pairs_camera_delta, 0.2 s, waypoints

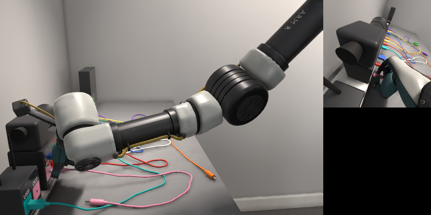R -247 159 615, -37 90 23, -7 -27 96, 0, tips 17 38 106, 18 59 109, 6 45 63, -10 43 56, -22 42 51. Base. Camera 1132, 0 -96 -26

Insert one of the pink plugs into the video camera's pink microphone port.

position x=-12 y=-2 z=-3 rotation rx=-0.1 ry=+0.4 rz=+0.7 grip=+1 thumb thumb_x=+6 thumb_y=+29 thumb_z=-26 index index_x=+9 index_y=-33 index_z=-28 middle middle_x=+0 middle_y=+0 middle_z=+0 ring ring_x=+0 ring_y=+0 ring_z=+0 little little_x=+1 little_y=-1 little_z=+0 | base forward=+1 left=+0 turn_left=+0.0
